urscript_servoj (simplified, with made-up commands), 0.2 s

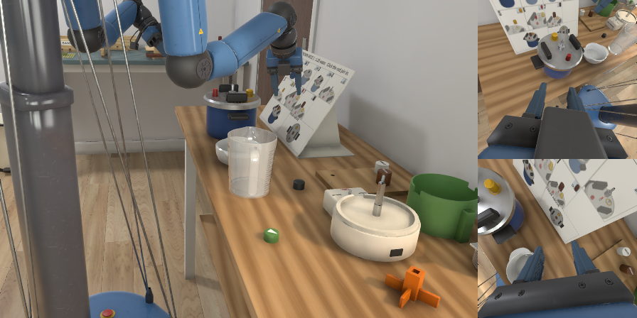R joints -2 0 113 6 -89 148, 515 -177 208, 41 12 -91, 55 -82 14, 53. L joints 33 6 102 51 -109 -84, 469 272 237, 28 -69 -67, -93 -37 -1, 42. Torso joints 839. Base. Camera -483 -931 488, 68 63 -37, 69 -72 5
right: servoj([-0.0336, 0.0034, 1.9709, 0.1112, -1.5494, 2.5745])
right: rq_move(110)
left: servoj([0.5719, 0.1032, 1.7755, 0.8869, -1.9110, -1.4644])
left: rq_move(141)
set_torso([0.839])
set_base([0.000, 0.000, 0.0000])

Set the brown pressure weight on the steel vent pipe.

right: servoj([0.1109, -0.0425, 1.9620, 0.1690, -1.4276, 2.5361])
set_base([0.000, 0.000, 0.0001])
